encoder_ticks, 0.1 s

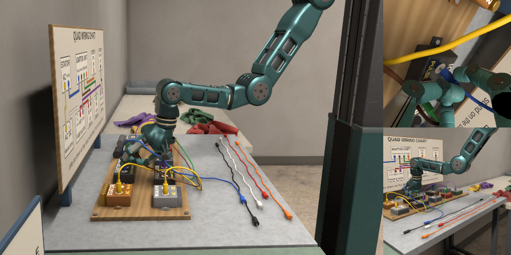R joints -16 27 71 -2 -92 22, 630 116 948, 72 -7 -69, 69 -7 72, 17, tips 0 14 133, 15 9 152, -16 9 153. Torso joints 811. Base. Camera 551 1150 1310, -10 -97 -24, -100 9 3
1862,2359,2850,2024,1000,2296,17,0,14,133,15,9,152,-16,9,153,811,0,0,2048

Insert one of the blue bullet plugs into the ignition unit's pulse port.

1862,2366,2864,2022,981,2295,16,0,14,132,16,9,152,-15,8,152,811,0,0,2048
